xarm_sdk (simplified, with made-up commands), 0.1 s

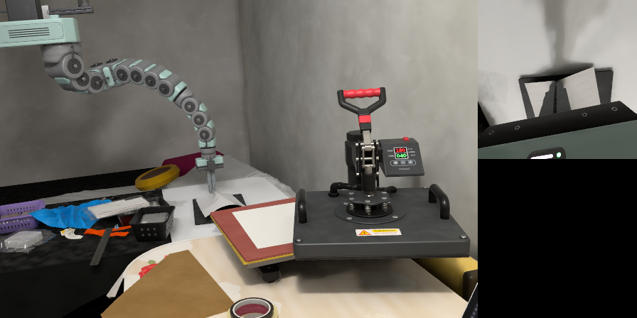R 641 -65 759, 0 0 -100, 100 5 0, 2. Base. Camera 390 -2085 1382, 18 95 -24, 98 -20 -8
arm.set_servo_cartesian([640.9, -65.5, 759.0, 179.9, -0.1, 93.1])
arm.set_gripper_position(16)
base.move(0.0, 0.0, 0.0)

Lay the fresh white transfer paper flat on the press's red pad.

arm.set_servo_cartesian([661.8, -66.7, 797.8, 180.0, 0.0, 93.1])
arm.set_gripper_position(41)
base.move(-0.1, 0.0, 0.0)
